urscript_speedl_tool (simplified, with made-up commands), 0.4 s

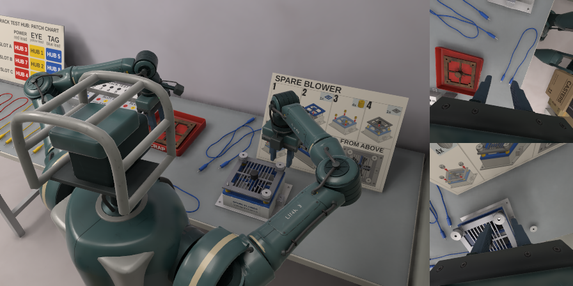R 140 831 850, -1 100 2, 81 1 -58, 42. L -226 745 948, 0 100 0, -44 0 -90, 42. Base. Camera 968, -5 66 75, 100 7 0

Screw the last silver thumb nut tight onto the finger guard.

right: speedl(in_tool([-0.087, 0.080, -0.007, -0.01, -0.02, -1.66]), a=5)
right: rq_move(158)
left: speedl(in_tool([0.000, 0.000, 0.000, 0.00, 0.00, 0.00]), a=5)
left: rq_move(158)
set_base([0.000, 0.000, 0.000])
